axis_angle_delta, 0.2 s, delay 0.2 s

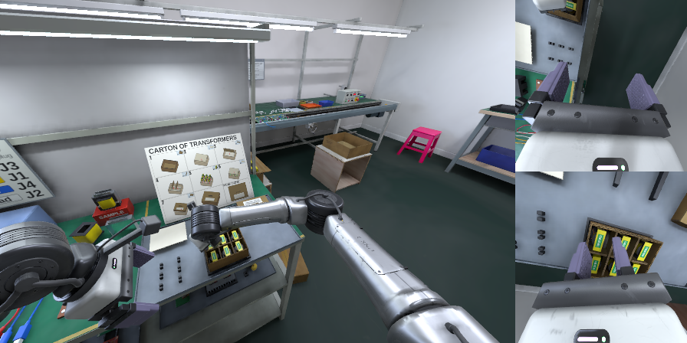R 601 -190 92, 37 -12 -92, 10 -98 17, 36. L 485 -10 253, -4 -41 -91, -97 24 -6, 94. Base. Camera 225 -61 610, 61 -57 -55, -69 -73 0

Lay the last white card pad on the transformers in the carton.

right position: 5.2 5.6 -0.6; rotation: -0.44 0.17 0.88 30.2
left position: 0.0 0.0 0.0
base: 0.0 0.0 0.0
